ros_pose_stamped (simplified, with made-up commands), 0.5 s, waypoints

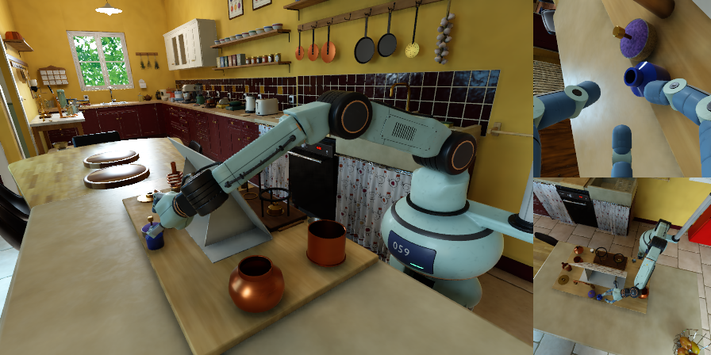R 709 -338 125, 24 -82 -52, -12 51 -85, 42, tips 0 -29 147, 25 15 147, -25 14 146. Base. Camera 827 387 477, -50 -80 -34, -84 55 -4
pose: {position: {x: 0.7091, y: -0.3376, z: 0.1253}, orientation: {x: -0.112, y: 0.865, z: -0.483, w: 0.077}}
gripper: {position: 0.0421}
thumb: {thumb_x: 0.0000, thumb_y: -0.0289, thumb_z: 0.1465}
index: {index_x: 0.0251, index_y: 0.0148, index_z: 0.1467}
middle: {middle_x: -0.0252, middle_y: 0.0144, middle_z: 0.1465}
base: {forward: 0.0000, left: 0.0000, turn_left: 0.000}

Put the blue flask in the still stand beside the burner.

pose: {position: {x: 0.7117, y: -0.3525, z: 0.1257}, orientation: {x: -0.128, y: 0.857, z: -0.494, w: 0.070}}
gripper: {position: 0.0424}
thumb: {thumb_x: 0.0000, thumb_y: -0.0295, thumb_z: 0.1461}
index: {index_x: 0.0250, index_y: 0.0148, index_z: 0.1463}
middle: {middle_x: -0.0251, middle_y: 0.0147, middle_z: 0.1465}
base: {forward: -0.0003, left: -0.0008, turn_left: 0.000}
